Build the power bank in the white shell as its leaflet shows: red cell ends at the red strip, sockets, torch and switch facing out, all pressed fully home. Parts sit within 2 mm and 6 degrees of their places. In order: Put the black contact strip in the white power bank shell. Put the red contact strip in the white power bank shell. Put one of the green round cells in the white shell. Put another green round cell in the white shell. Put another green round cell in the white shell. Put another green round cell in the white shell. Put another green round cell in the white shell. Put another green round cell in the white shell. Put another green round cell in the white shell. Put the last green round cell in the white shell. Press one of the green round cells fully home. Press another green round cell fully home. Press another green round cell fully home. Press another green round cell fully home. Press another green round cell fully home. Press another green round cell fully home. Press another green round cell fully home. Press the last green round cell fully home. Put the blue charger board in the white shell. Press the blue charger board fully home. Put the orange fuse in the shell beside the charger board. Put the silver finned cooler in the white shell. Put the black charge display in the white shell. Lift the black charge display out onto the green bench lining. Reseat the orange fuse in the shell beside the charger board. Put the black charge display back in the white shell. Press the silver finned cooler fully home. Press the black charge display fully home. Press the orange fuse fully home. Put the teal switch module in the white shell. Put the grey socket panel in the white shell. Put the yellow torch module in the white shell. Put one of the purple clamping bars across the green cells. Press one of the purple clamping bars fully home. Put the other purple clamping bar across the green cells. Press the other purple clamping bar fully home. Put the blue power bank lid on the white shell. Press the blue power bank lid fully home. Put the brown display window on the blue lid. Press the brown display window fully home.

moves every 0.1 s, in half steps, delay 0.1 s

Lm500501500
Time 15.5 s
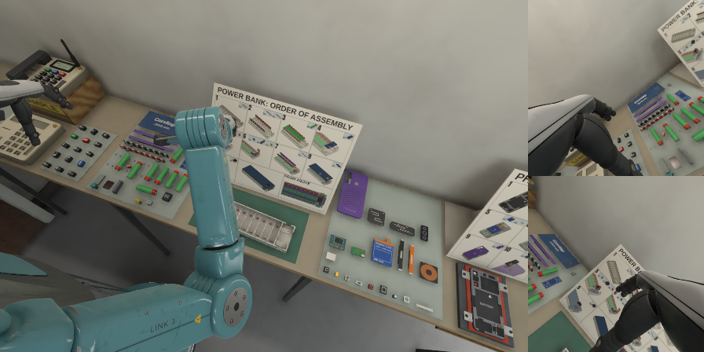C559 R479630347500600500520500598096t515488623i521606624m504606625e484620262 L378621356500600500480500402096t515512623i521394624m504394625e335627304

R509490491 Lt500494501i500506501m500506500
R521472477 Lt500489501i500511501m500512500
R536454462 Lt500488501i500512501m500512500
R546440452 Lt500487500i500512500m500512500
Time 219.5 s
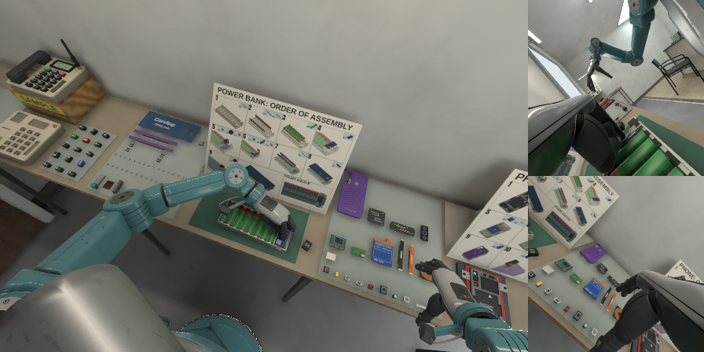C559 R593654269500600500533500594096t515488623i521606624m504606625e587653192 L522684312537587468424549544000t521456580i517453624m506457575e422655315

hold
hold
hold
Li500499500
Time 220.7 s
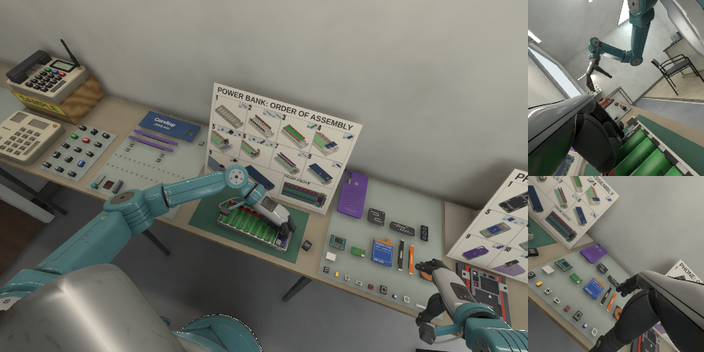C559 R594654270500600500533500594096t515488623i521606624m504606625e587653192 L522685312537587468424549544000t521456580i517449626m506457575e422655315

L500492500i501504499
L498486501
L490482508
L482482510
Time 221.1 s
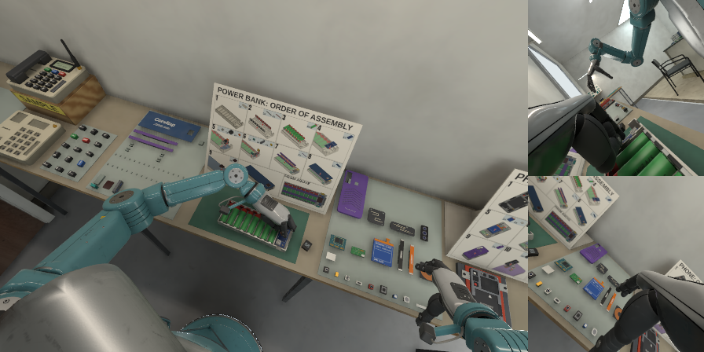C559 R594654269500600500533500594096t515488623i521606624m504606625e587653192 L521682313537587468424549544000t521456580i518452625m506457575e421654315

L484488509
hold
L498498501
hold
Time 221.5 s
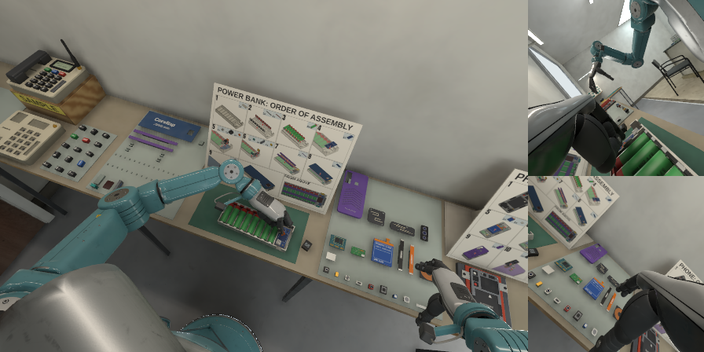C559 R594654270500600500533500594096t515488623i521606624m504606625e587653192 L519680314537587467424549544000t521456580i518452625m506457575e419654316

hold
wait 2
L507506505494500494500
L514514508492500489500
L510518506492500490500
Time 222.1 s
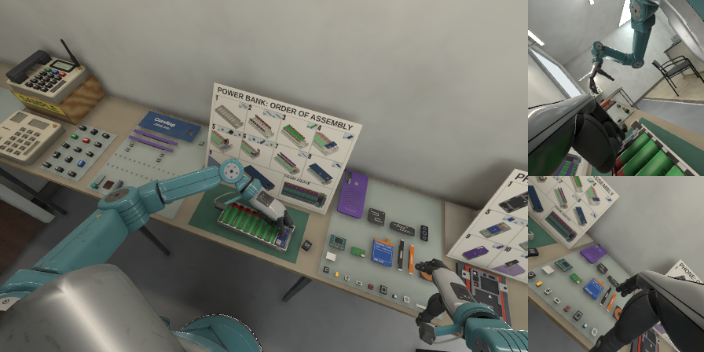C559 R593654269500600500533500594096t515488623i521606624m504606625e587653192 L520682314541584465427553542000t521456580i518452625m506457575e421656314

L504516503498500496500
L500512500
L500508500
L500506500
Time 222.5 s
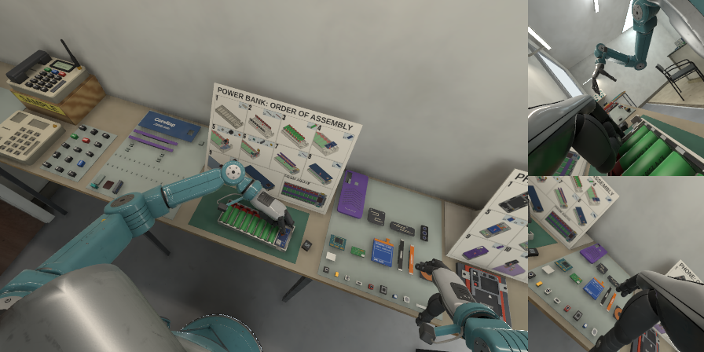C559 R593654269500600500533500594096t515488623i521606624m504606625e587653192 L521684315542583464428555542000t521456580i518452625m506457575e422657313

hold
L502504499
L504504498i499500500
L505504497
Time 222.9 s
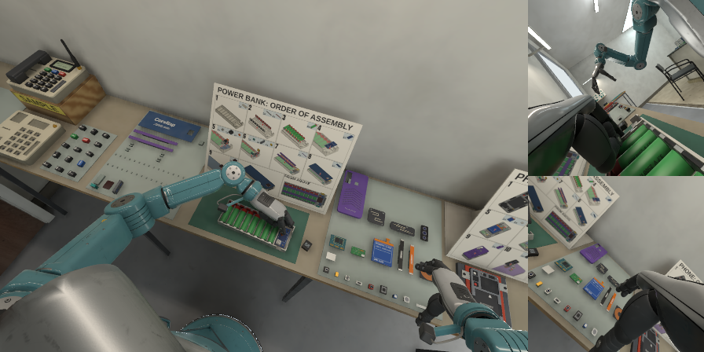C559 R593654269500600500533500594096t515488623i521606624m504606625e587653192 L521684314542583464428555542000t521456580i517452624m506457575e422657313

L507504496
L506504494e504494503
L506504494
L508504493
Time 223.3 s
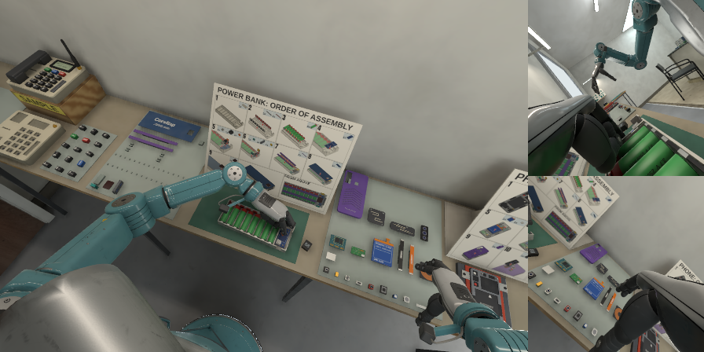C559 R593654270500600500533500594096t515488623i521606624m504606625e587653192 L522684314542583464427555542000t521456580i517454624m506457575e422656314

L508504493i499497501
L508506493
L506506494i499497501
hold
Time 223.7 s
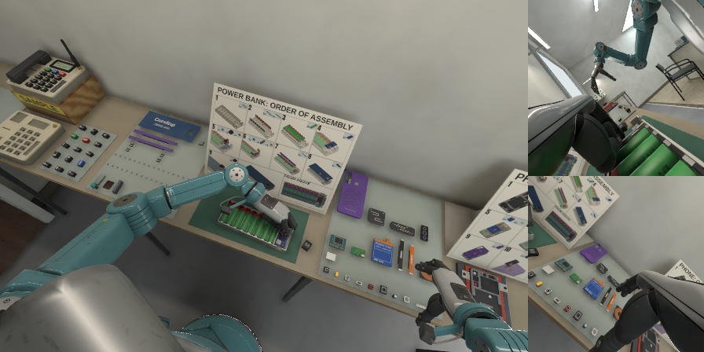C559 R594654269500600500533500594096t515488623i521606624m504606625e587653192 L524685313542583464427555542000t521456580i517451625m506457575e424657313

hold
Li500501500
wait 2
L500492500
L498484501
L489480506
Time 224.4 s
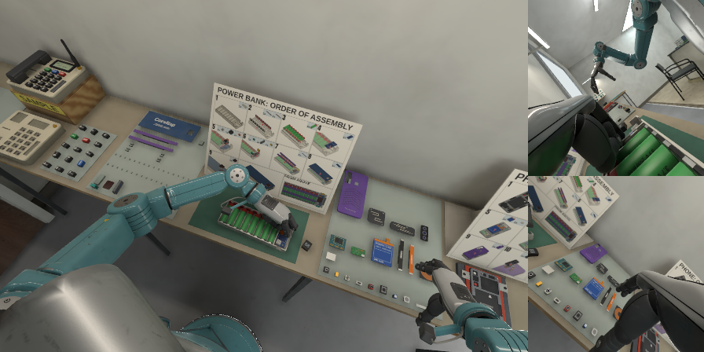C559 R593654270500600500533500594096t515488623i521606624m504606625e587653192 L524684313542583464427555542000t521456580i517452625m506457575e423656314

L481482511
L484488509
hold
hold
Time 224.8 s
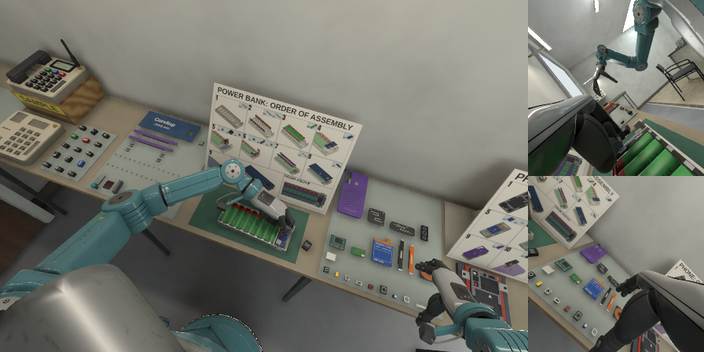C559 R593654270500600500533500594096t515488623i521606624m504606625e587653192 L521681314542583464427555542000t521456580i517452625m506457575e421655315

hold
hold
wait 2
L501494497510486515500
L504490495521470530500
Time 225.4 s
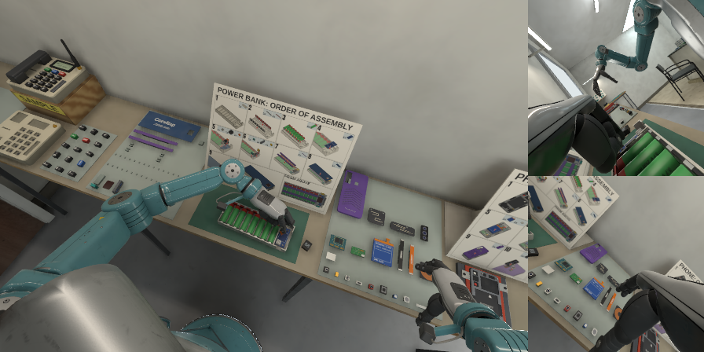C559 R594654270500600500533500594096t515488623i521606624m504606625e587653192 L521680314540586468424550540000t521456580i517452625m506457575e419654316

L505484493524460539500
L509484491525454546500
L509484491522452549500
L508484493518448549500
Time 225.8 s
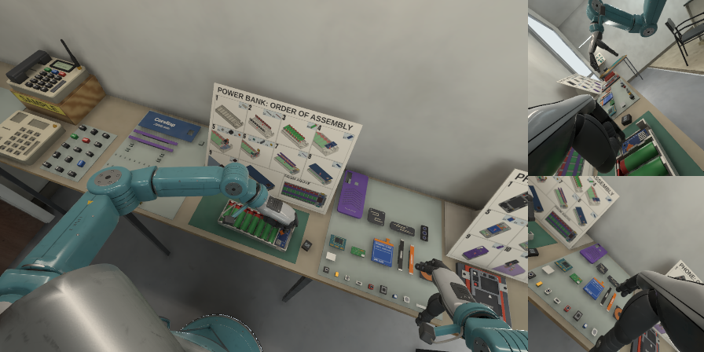C559 R593654270500600500533500594096t515488623i521606624m504606625e587653192 L521678313515599494403516519000t521456580i517452625m506457575e420635323

L507490496509436534500
L506496499503424514500
L502498499499420503500
L502498499500418500500e532494492
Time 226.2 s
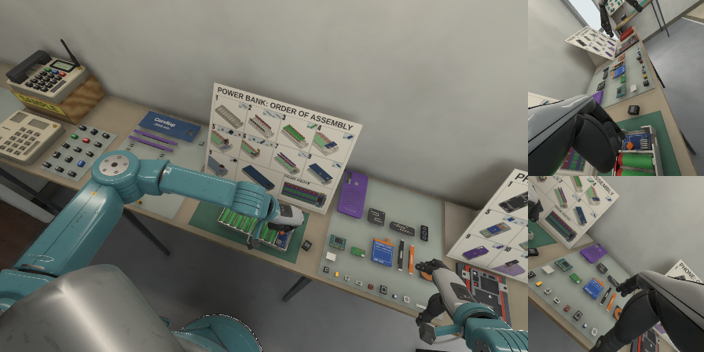C559 R593654270500600500533500594096t515488623i521606624m504606625e587653192 L522677313500600500405500468000t521456580i517452625m506457575e427626323

L504500498500418500500
L504500498499420498500
L502500499499432498500
L502500499500448500500e541498484
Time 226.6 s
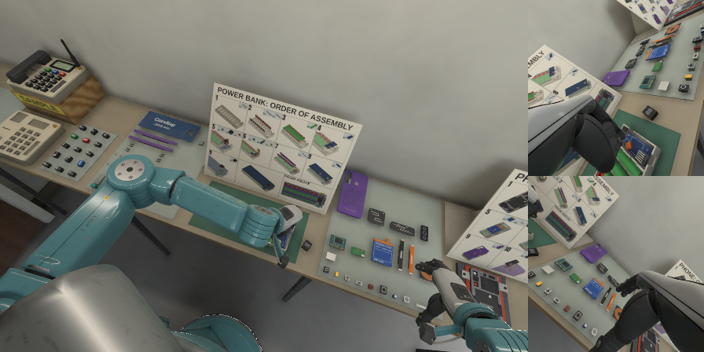C559 R593654270500600500533500594096t515488623i521606624m504606625e587653192 L522676313501600500441500420000t521456580i517452625m506457575e437627319

L501500497501470502500
hold
L500502500500498500500
hold
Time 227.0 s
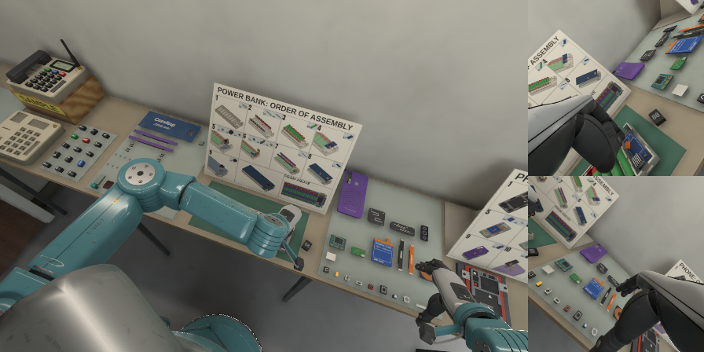C559 R593654270500600500533500594096t515488623i521606624m504606625e587653192 L522676313500600500448500414000t521456580i517452625m506457575e440626318

hold
Lt500500506i499493502
Lt498507527i497475504
Lt496530542i498456502
Lt495548536i499456499
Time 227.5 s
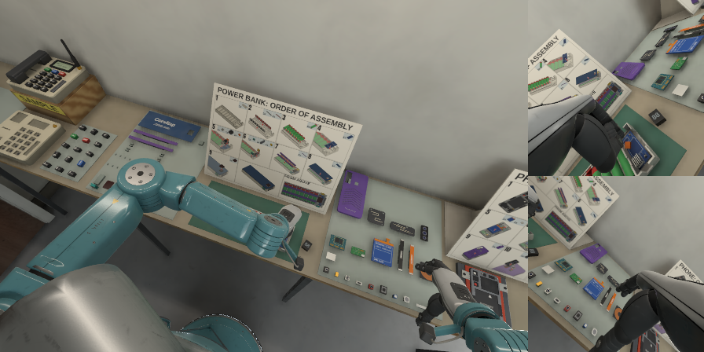C559 R593654270500600500533500594096t515488623i521606624m504606625e587653192 L522677313500600500448500414000t520458597i515437628m506457575e440626318

Lt496549517i501464495
Lt499529502
Lt499514498
hold
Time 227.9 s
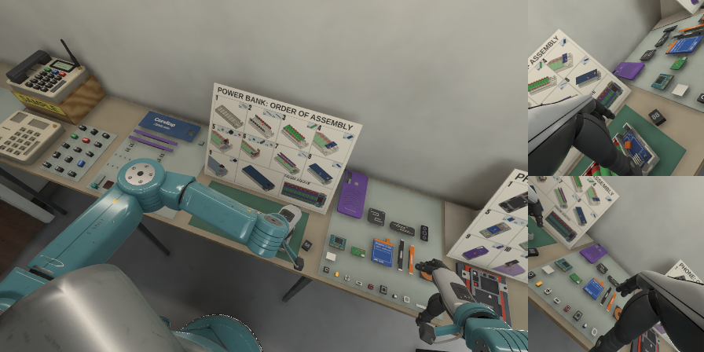C559 R593654270500600500533500594096t515488623i521606624m504606625e587653192 L522677313500600500448500415069t516509624i516395624m506457575e440626318

Lt500496501i500502501
Lt500489501i500508502
Lt500485501i499511502
Lt500489500i500512501
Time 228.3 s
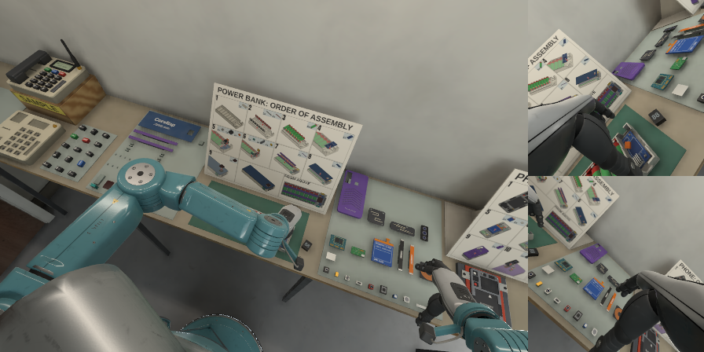C559 R593654270500600500533500594096t515488623i521606624m504606625e587653192 L522677313500600500448500415057t515501625i515402626m506457575e440626318

Lt500490500i500511500
Lt500489500i500509500
Lt500487500i500510500
Lt500489500i500510500
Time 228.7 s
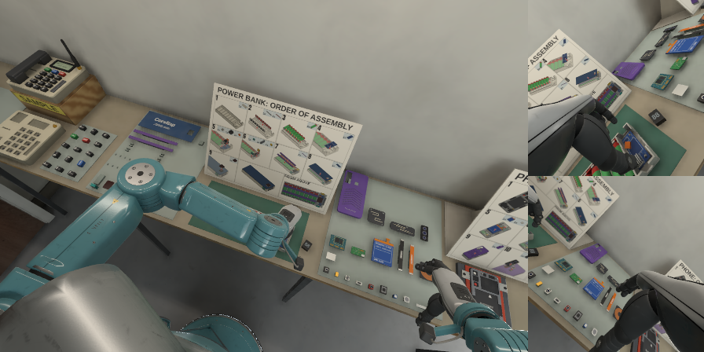C559 R593654270500600500533500594096t515488623i521606624m504606625e587653192 L522677313500600500448500415034t515485625i515417626m506457575e440626318

Lt500491500i500510500
Lt500492500i500511500
Lt500491500i500513500
Lt500490500i500513500
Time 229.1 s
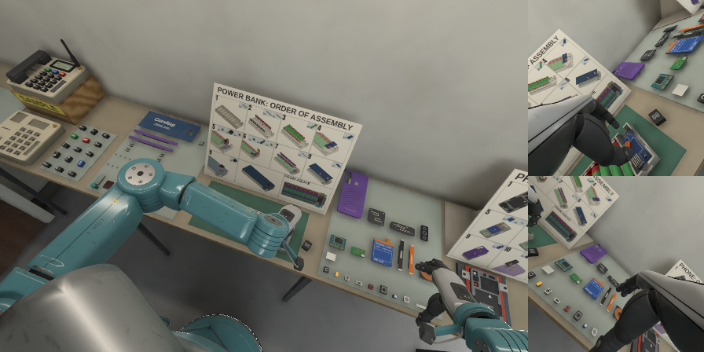C559 R593654270500600500533500594096t515488623i521606624m504606625e587653192 L522677313500600500448500415019t515477625i515429626m506457575e440626318

Lt500498499i500505499m500500499
Lt500492498i500509498m500500497
Lt500497500i500502500m499500500
Lt500497499i500504499m500500501
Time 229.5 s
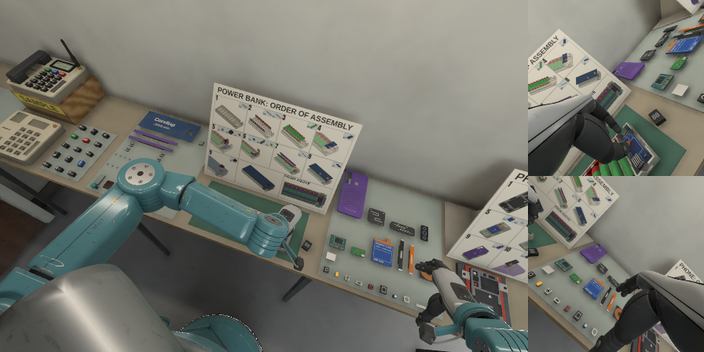C559 R593654270500600500533500594096t515488623i521606624m504606625e587653192 L522677313500600500448500415006t515469624i515439625m506457573e440626318

Lt500496499i501506499m500500498
Lt500501500i499500500m500500501
Lt500498500i500502500m500500499
Lt499502501i499496501m500500502
Lt500501501
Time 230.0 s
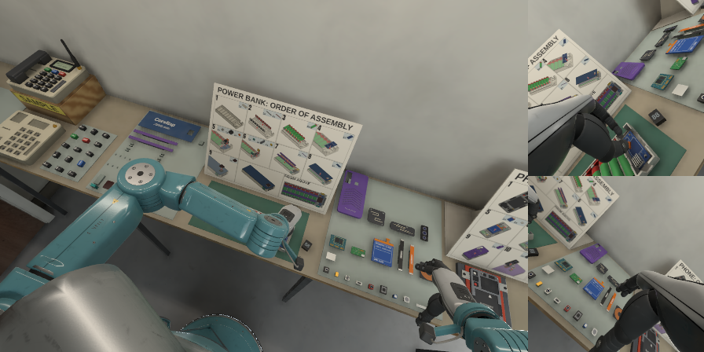C559 R593654270500600500533500594096t515488623i521606624m504606625e587653192 L522677313500600500448500415004t515467624i516441625m506457573e440626318

hold
hold
L498510501506490511500i500499500
L497520504513480520500
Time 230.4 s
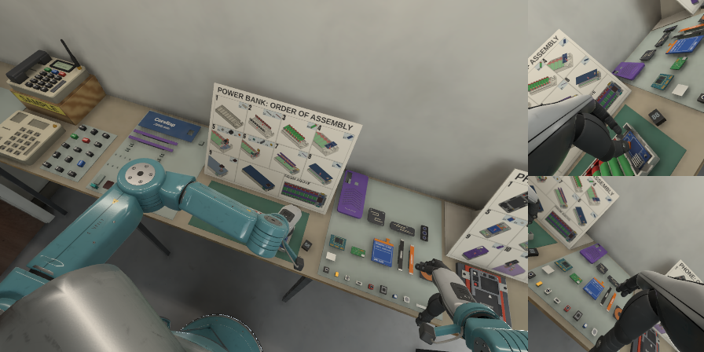C559 R593654270500600500533500594096t515488623i521606624m504606625e587653192 L522677313497600502450500413006t515469625i515438625m506457574e442626317

L498522505515478524500
L498520505513480523500e547508470
L496512502508488514500e530516479
L498504501504496507500e510516490
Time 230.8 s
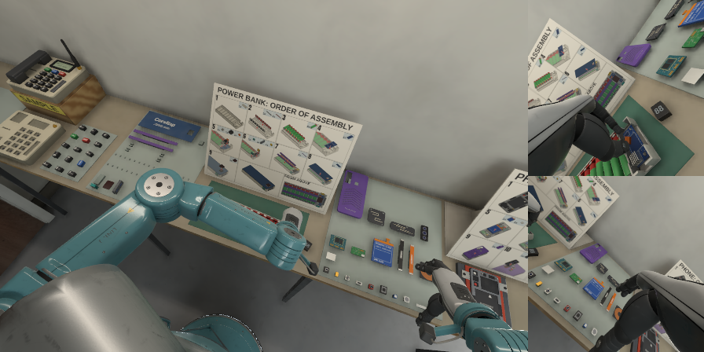C559 R594654269500600500533500594096t515488623i521606624m504606625e587653192 L521681314482598509463501407007t515469625i515438625m506457574e451628312

hold
L500500500500500500500
hold
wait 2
L500506500
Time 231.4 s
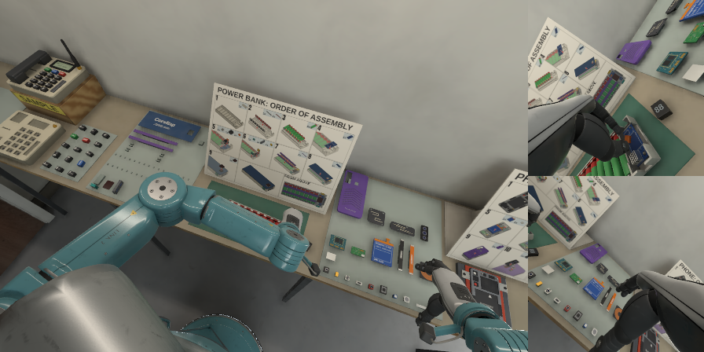C559 R593654270500600500533500594096t515488623i521606624m504606625e587653192 L521681314481598509463501407007t515469625i515438625m506457574e451629311

L500512500
L500512500
L502508499
L502506499
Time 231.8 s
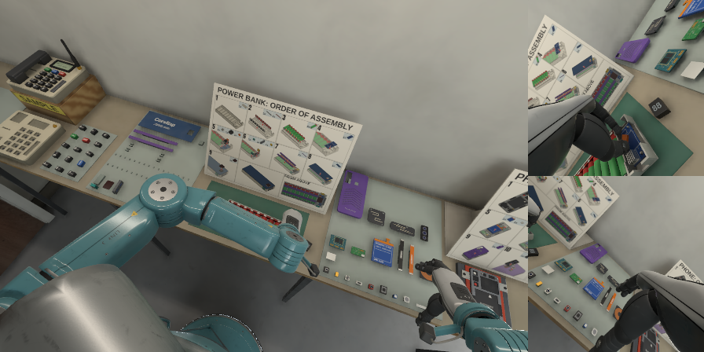C559 R593654270500600500533500594096t515488623i521606624m504606625e587653192 L521684314481598509463501407007t515469625i515438625m506457574e452630311

L500504500498502501500
L500504500
hold
L500502500
hold
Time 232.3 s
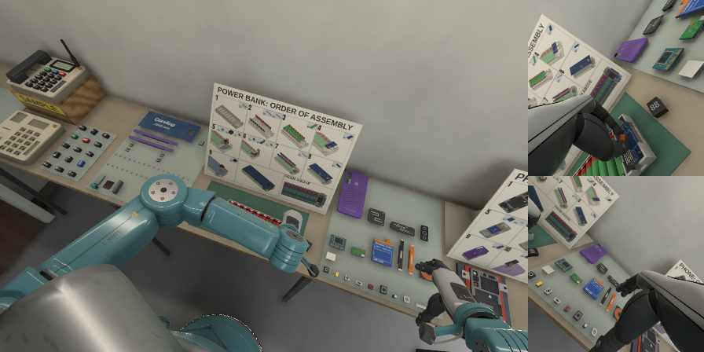C559 R593654269500600500533500594096t515488623i521606624m504606625e587653192 L521684314481598508462501408006t515469624i515438625m506457574e452630311

hold
L500504500
hold
L498506501
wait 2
L498504501
Lt500497500i500502500
Lt500495500i500505500
hold
Li500502500
Lt501495498i501504498m500500499
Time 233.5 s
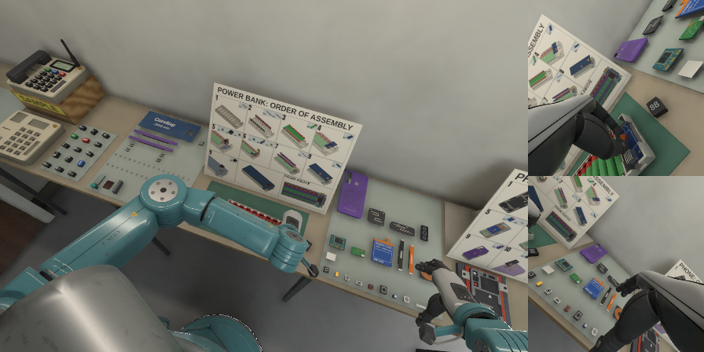C559 R593654269500600500533500594096t515488623i521606624m504606625e587653192 L521684314481598508462500408004t515467625i515440626m506457574e451630311

Lm500500497
Lt501493498i501506498
Lm500500497
Lm500500497
hold
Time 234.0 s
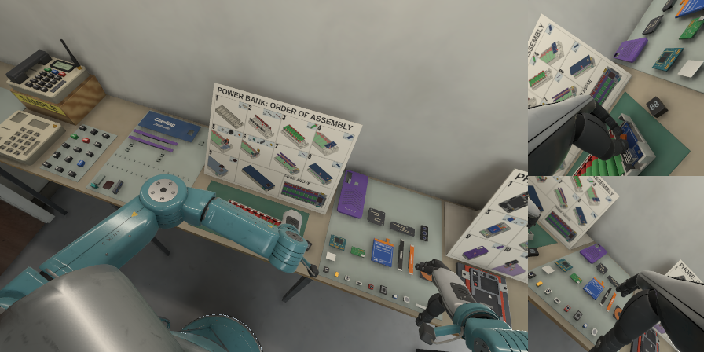C559 R593654269500600500533500594096t515488623i521606624m504606625e587653192 L521684314481598508462500408003t515466625i516442625m506456570e451630311

hold
L501502502
hold
L504502498
L504502495
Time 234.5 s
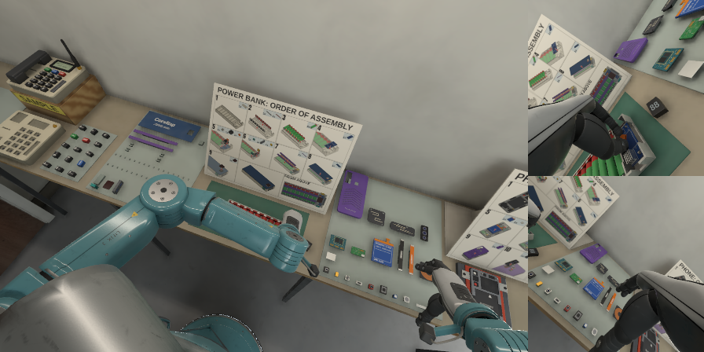C559 R593654270500600500533500594096t515488623i521606624m504606625e587653192 L521684314481598508462500408001t515465624i516442625m506456569e452630311

L505502493
L507502492
L507500492
L505498493
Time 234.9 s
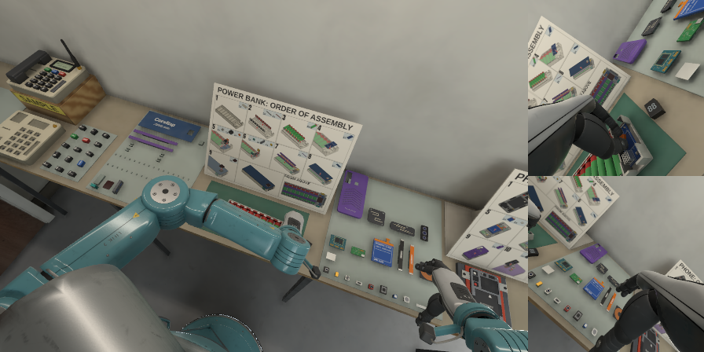C559 R593654270500600500533500594096t515488623i521606624m504606625e587653192 L522684313481598509462501407001t515465624i516442625m506456569e453631310

L503498496
L502496499m500500499
Li500502500
hold
